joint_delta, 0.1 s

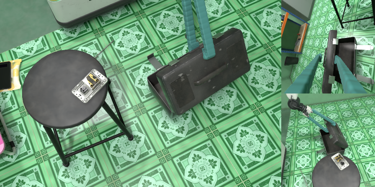R joints -24 59 129 27 -50 85, 885 213 314, 67 -8 -74, -74 -9 -66, 78. Torso joints 189. Camera 1339 -231 1315, -36 14 -92, 44 90 -4

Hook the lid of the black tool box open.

R512461431598670367499
